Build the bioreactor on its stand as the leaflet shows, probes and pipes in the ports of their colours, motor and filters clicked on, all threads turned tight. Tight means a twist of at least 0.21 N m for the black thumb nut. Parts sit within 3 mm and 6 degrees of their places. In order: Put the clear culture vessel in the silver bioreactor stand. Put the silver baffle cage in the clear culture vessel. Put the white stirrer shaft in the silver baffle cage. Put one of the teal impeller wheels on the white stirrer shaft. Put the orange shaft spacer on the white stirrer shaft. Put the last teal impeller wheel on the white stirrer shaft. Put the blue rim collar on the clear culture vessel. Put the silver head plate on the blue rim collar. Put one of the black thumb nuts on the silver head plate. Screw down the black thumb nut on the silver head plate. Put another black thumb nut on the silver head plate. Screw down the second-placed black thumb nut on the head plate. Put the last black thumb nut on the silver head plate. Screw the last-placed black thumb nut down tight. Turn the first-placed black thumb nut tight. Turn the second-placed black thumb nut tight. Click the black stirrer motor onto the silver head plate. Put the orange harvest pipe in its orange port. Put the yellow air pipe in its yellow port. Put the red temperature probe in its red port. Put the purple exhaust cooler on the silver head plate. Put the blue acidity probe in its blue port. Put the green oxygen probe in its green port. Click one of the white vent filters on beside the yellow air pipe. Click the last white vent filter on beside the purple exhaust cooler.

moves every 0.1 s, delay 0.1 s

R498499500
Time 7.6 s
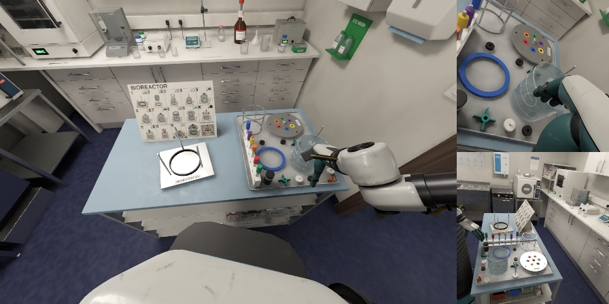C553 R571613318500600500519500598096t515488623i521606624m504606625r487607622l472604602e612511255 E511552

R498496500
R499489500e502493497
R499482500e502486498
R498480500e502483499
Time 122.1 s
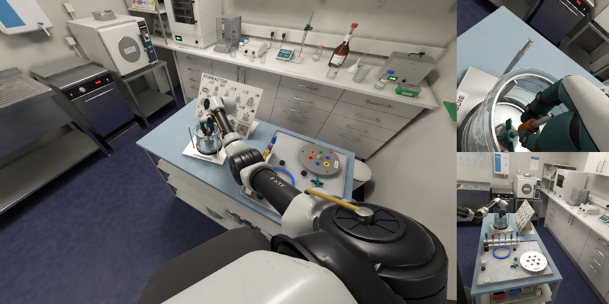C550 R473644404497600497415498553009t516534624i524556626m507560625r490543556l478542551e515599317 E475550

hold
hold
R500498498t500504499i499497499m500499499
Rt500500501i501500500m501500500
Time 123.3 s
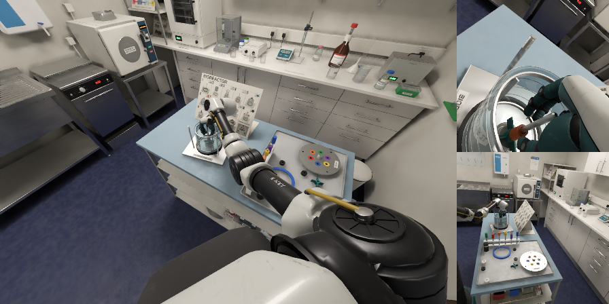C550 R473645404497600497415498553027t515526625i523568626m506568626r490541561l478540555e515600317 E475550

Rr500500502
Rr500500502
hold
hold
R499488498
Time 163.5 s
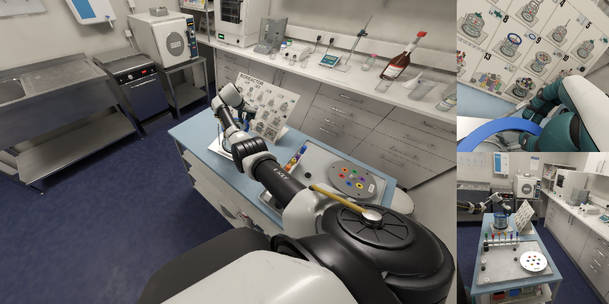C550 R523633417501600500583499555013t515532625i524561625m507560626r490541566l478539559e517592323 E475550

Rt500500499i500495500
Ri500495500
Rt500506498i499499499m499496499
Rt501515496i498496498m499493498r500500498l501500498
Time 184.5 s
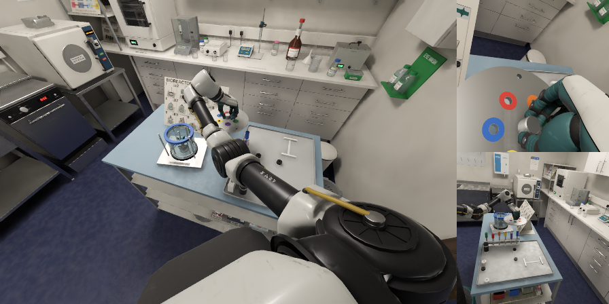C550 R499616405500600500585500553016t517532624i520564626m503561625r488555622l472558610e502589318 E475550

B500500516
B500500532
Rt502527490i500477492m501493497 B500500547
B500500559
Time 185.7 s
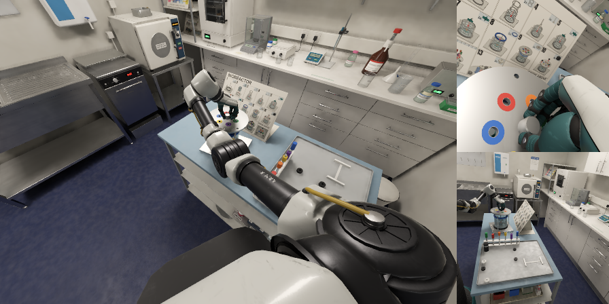C550 R500616405500600500585500553016t516531625i521563627m503561625r488555622l472558610e503589317 E475550

hold
hold
hold
R501494492
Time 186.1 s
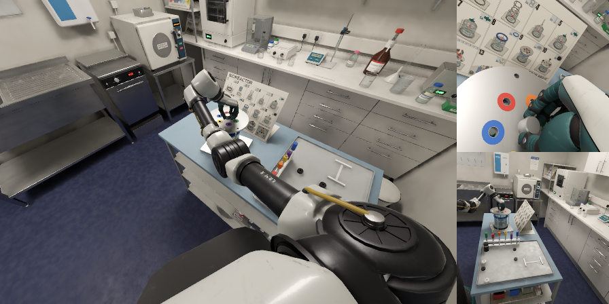C550 R500616405500600500585500553016t516531625i521563627m503561625r488555622l472558610e502589318 E475550

R504492486
R507492480501501500500
R508492478
R507494478501502499500
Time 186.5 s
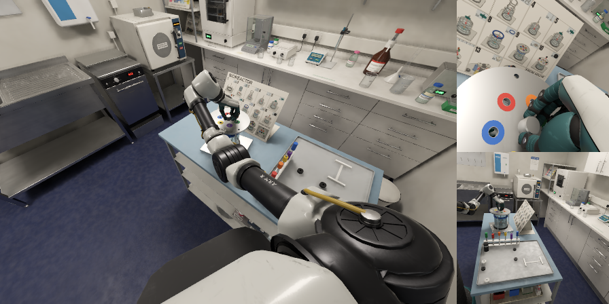C550 R501615401500600500585500553016t516531625i521563627m503561625r488555622l472558610e503594315 E475550

R505495481502502499500
R502498486502503499500
R500500490502502499500
R499499495502502499500
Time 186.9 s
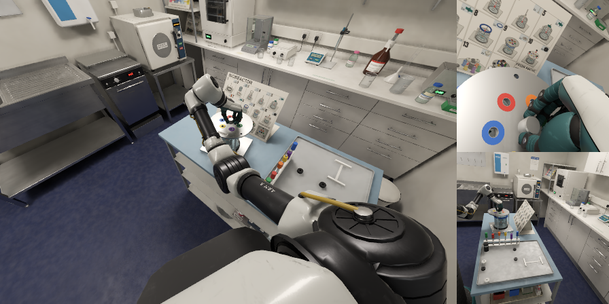C550 R503615394501600503586498550016t515531625i521563627m503561625r488555622l472558610e503600311 E475550

hold
hold
hold
R498496503
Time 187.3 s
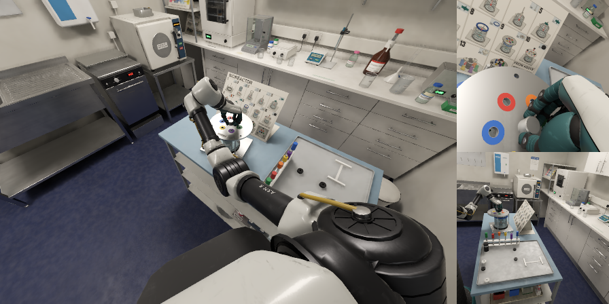C550 R503615393502600504587496549016t515531625i521563627m503561625r488555622l472558610e503601309 E475550

R496497508
R494497513
R492497516
R492497516
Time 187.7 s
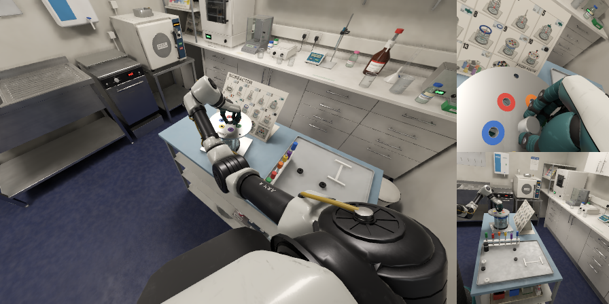C550 R502616397502600504587496549016t515531625i521563627m503561625r488555622l472558610e503599312 E475550

R493497515
R495498511
R495499508
R496501505
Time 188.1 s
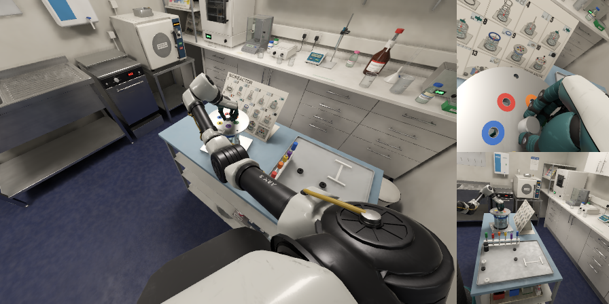C550 R500617404502600504587496549016t515531625i521563627m503561625r488555622l472558610e502592316 E475550

R498501502
R499499500
R500497498501501500500
hold
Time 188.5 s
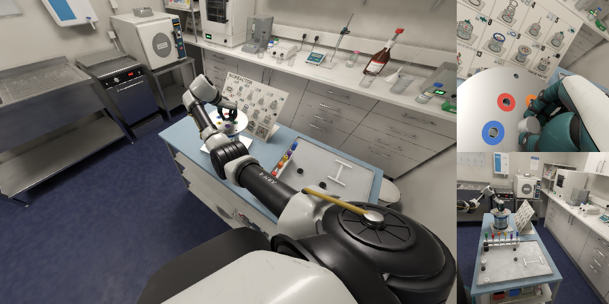C550 R499619406502600504587496549016t515531625i521563627m503561625r488555622l472558610e502590317 E475550

hold
hold
hold
hold
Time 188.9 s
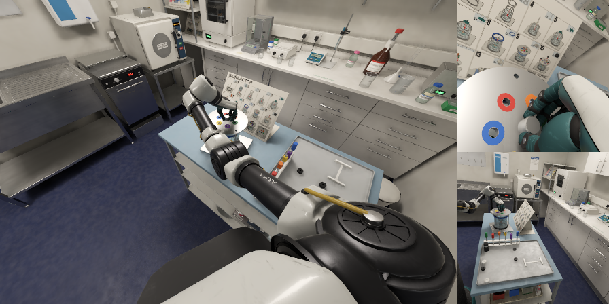C550 R499619406502600505588496548016t515531625i521563627m503561625r488555622l472558610e502590317 E475550

R498495498
hold
hold
hold
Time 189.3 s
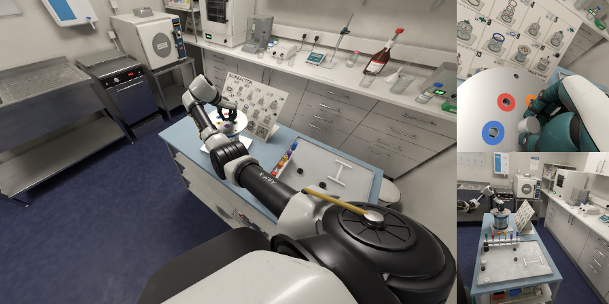C550 R498619406502600505588496548016t515531625i521563627m503561625r488555622l472558610e501590317 E475550

R500492498
R500489498
R500487498
R500489498
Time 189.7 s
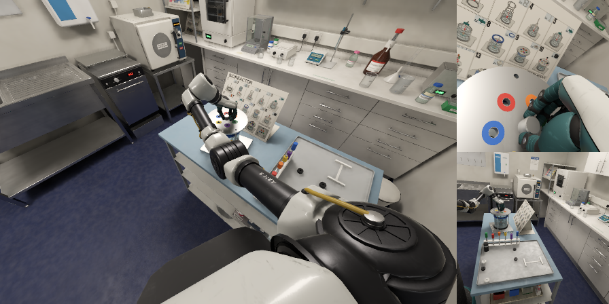C550 R499617406502600505588496548016t515531625i521563627m503561625r488555622l472558610e501590317 E475550

hold
R499494498i499477490
hold
hold
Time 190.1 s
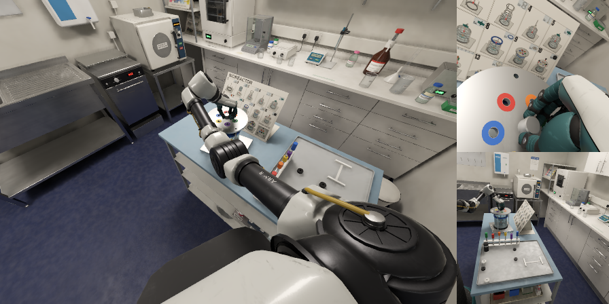C550 R499616406502600505588496548016t515531625i522563626m503561625r488555622l472558610e501589317 E475550

B500500496
Rt505528488 B500500484
B500500467
B500500452
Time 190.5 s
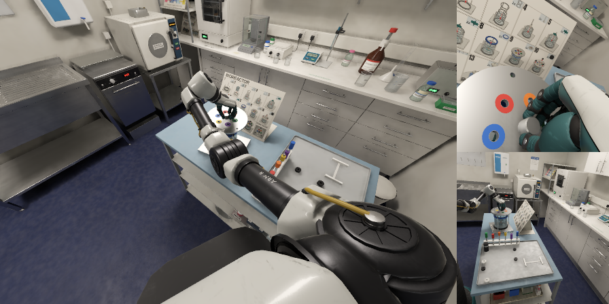C550 R498616405502600505588496548016t514531625i522562626m504561625r488555622l472558610e500589317 E475550

B500500440
B500500434
B500500432
Rt506528489m501493497 B500500437
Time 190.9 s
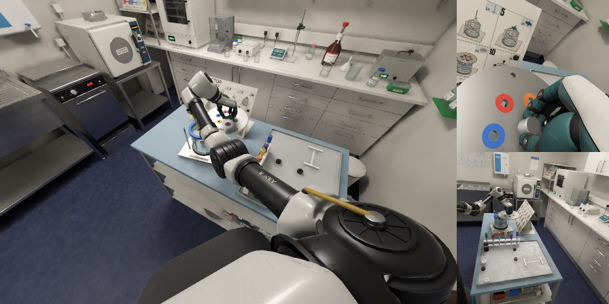C550 R499616406502600505588496548016t514531624i522562626m504561625r488555622l472558610e499589317 E475550

B500500446
B500500460
B500500477
hold
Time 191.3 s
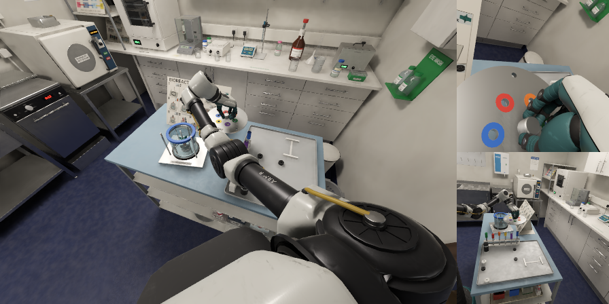C550 R498616406502600505588496548016t515531624i522562626m504561625r488555622l472558610e500589317 E475550

hold
hold
hold
hold
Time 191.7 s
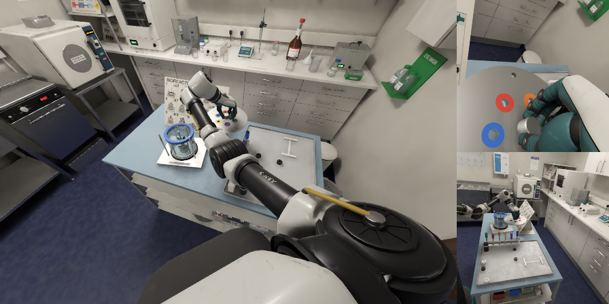C550 R498616406502600505588496548016t515531624i522562626m504561625r488555622l472558610e501589317 E475550

R505496497500497500500
R511497497500494500500t506529489
R518497497500491500500
R523497497500488500500
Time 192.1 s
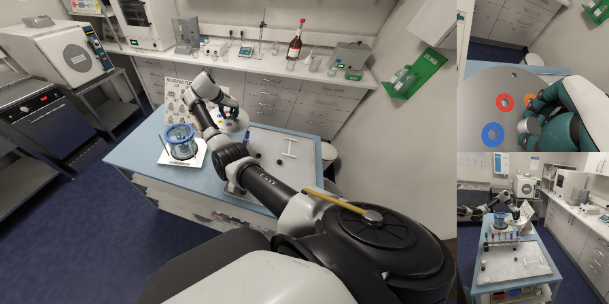C550 R501616405501600504585497553016t516531624i522562626m504561625r488555622l472558610e503591316 E475550

R529497496500485500500
R533498495500483499500
R538498495500481499500
R541499496500479500500
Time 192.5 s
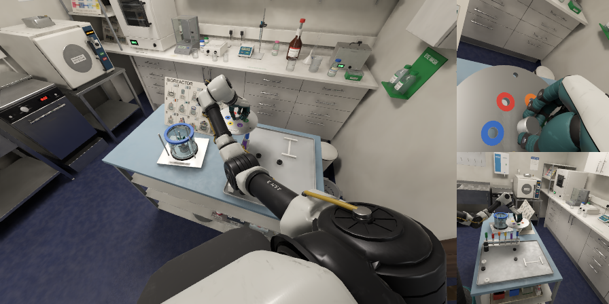C550 R513617404501600504572496570016t516531625i522562626m504561625r488555622l472558610e511601314 E475550

R543499496500478500500
R542500495500478499500
R542501495500478499500
R541502495500478500500
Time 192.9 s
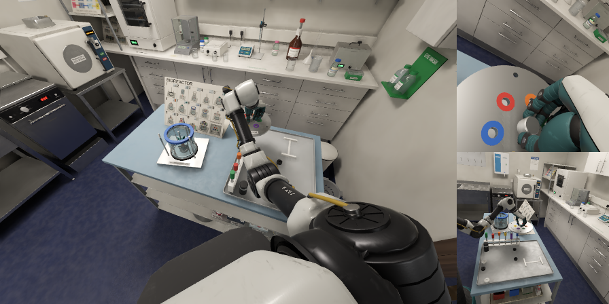C550 R530619403500600504547496588016t516531625i522563626m504561625r488555622l472558610e529611311 E475550

R542504496500479500500
R542506495500478499500
R542509495500478499500
R542511495500478500500
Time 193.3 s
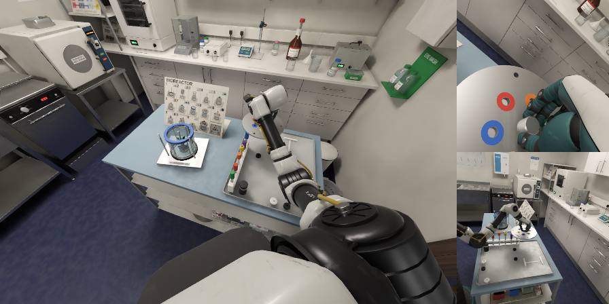C550 R547622402500600503518497598016t517531625i522563626m504561625r488555622l472558610e555613308 E475550

R542513495500479500500
R542515495500479500500
R541518496500479500500
R541521496500480500500
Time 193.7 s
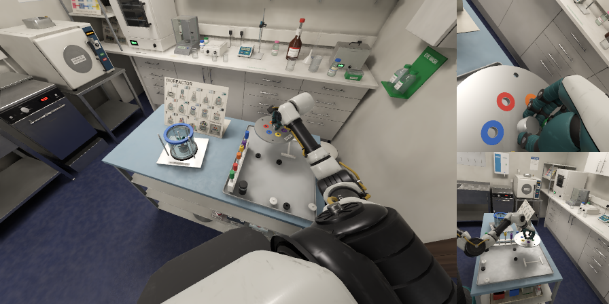C550 R563630401500600503487497599016t517531625i522563626m504561625r488555622l472558610e582605300 E475550

R539522496501481500500
R536522496501482500500
R532522497501484500500
R528521497500486500500
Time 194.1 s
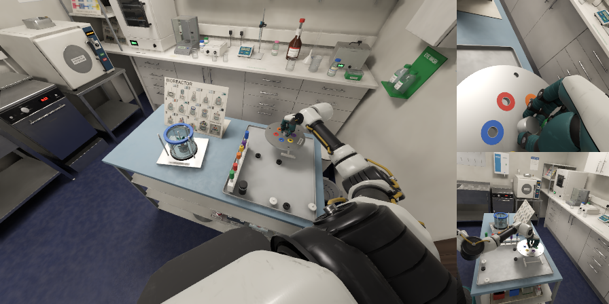C550 R578641400500600503461497592016t517531625i522563626m504561625r488555622l472558610e595595296 E475550

R524520497500488500500
R519519497500490499500
R514518497501492499500
R509517497501494500500
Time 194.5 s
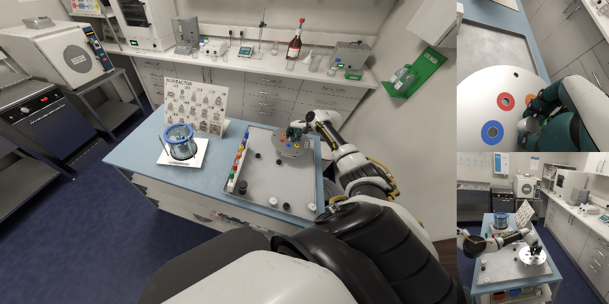C550 R588651399499600503447497584016t517531625i522563626m504561625r488555622l472558610e594594299 E475550

R505514497500497500500
R501512497
R500508498
R499504498
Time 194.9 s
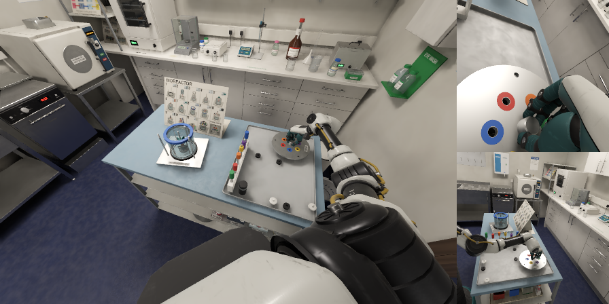C550 R590658399499600503443497582016t517531625i522563626m504561625r488555622l472558610e589596301 E475550

R499500498
hold
hold
Ri497477490m501495497
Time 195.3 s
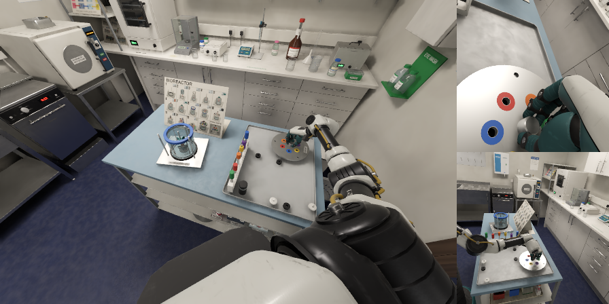C550 R590660399499600503443497582016t517531625i522563626m504561625r488555622l472558610e588597302 E475550

hold
hold
Ri502479492m501495498
R500494497
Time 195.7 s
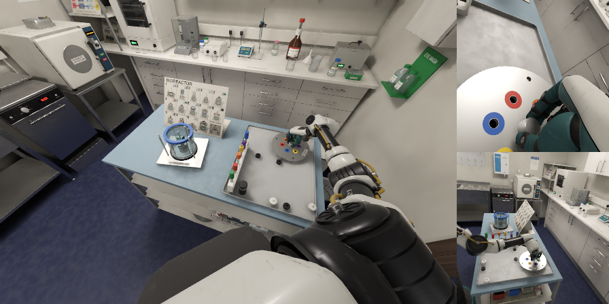C550 R590660399499600503443497582016t520530625i516563626m505561624r488555622l472558610e588597302 E475550

Rt498529488m500495499
R500495498501499500500t496528488i500477491
hold
R499495498
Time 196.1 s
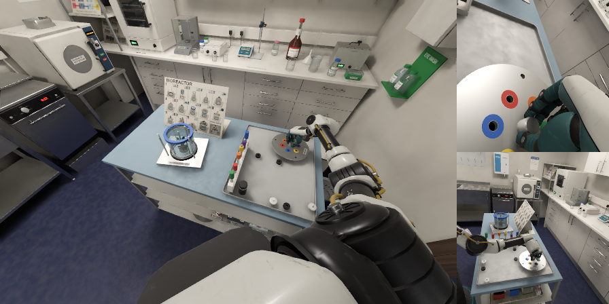C550 R590660399499600503443497582017t517531625i520563626m505562625r488555622l472558610e588597302 E475550

hold
R499495497
R498497497
R498499497499501500500
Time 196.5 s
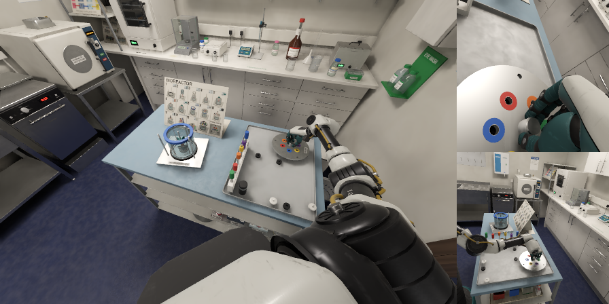C550 R590660399499600503443497582017t516531624i519563626m504562626r488555622l472558610e588597302 E475550

R498500497t503528489i501478492m500492497
R498500498500500500500
R498501498
Ri497477490m501494497
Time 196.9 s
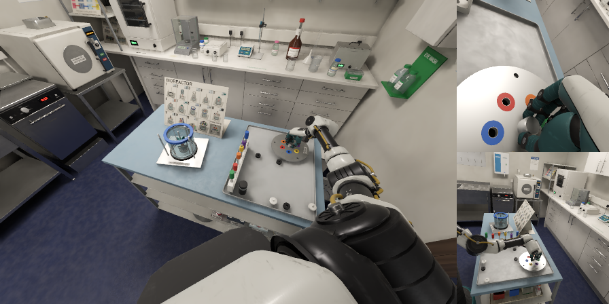C550 R590661399499600503443497582016t516531624i523562626m504561625r488555622l472558610e587598302 E475550

R499495497
hold
Ri500478491
hold
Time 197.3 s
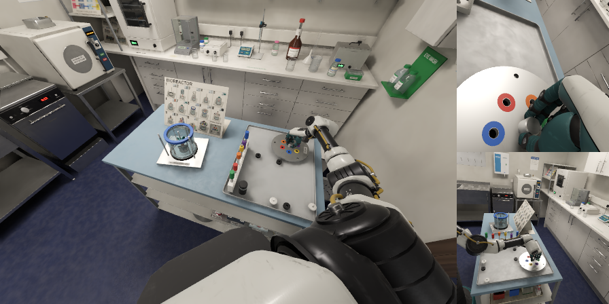C550 R590662399499600503443497582016t515531624i520563626m504561625r488555622l472558610e587598302 E475550

hold
hold
R499497498t502519494i497485495m500496499
Rt501504499i499497499m500499500
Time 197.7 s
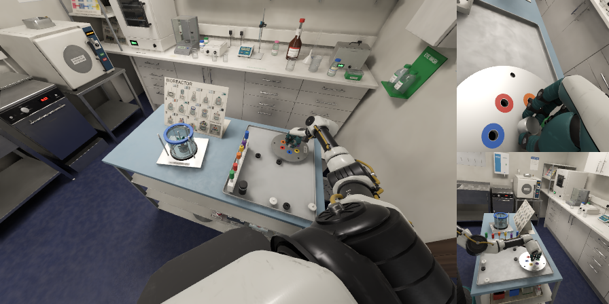C550 R590661399499600503443497582016t515531624i523562626m505562625r488555622l472558610e587598302 E475550

Rt501498500i500502500m500501500r500502500l500502500
Rt501497500i501504500m500503500r500504500l500504500
Rt501494500i500507500m500506500r500509500l499509500
Rt500491499i499509499m500511499r500511500l500511500
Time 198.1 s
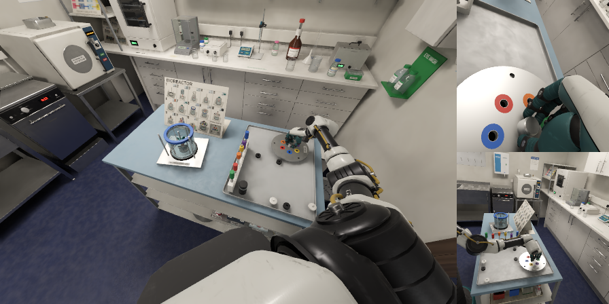C550 R590661399499600503443497582022t516528625i523566626m505564625r488558622l472561610e587598303 E475550

Rt499494500i499506499m500507500r500509500l500509500
Rt499498500i499502499m500503500r500508500l501508500
Ri499499500
hold
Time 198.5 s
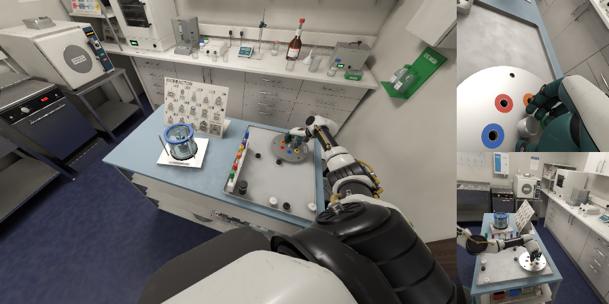C550 R590661399499600503443497582036t515521624i522572625m504572625r488570622l472573610e588598303 E475550

hold
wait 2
R499499499
hold
hold
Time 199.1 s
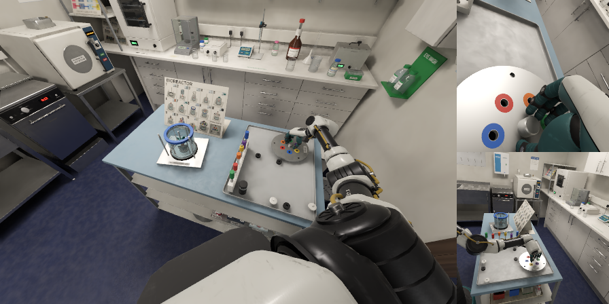C550 R590662399499600503443497582035t515522624i521571626m505572625r488572622l472574610e587598303 E475550

hold
R499486498
R497474498
R488463497500498499500
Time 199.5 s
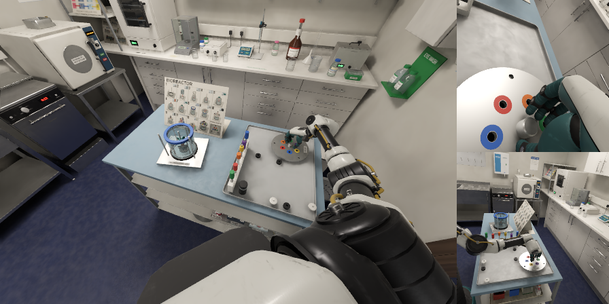C550 R590659399499600503443497582035t515522624i521571626m505572625r488572622l472574610e588597303 E475550

R475459496500495499500
R459460496500492500500
R448466495500490500500
R440469495500488499500
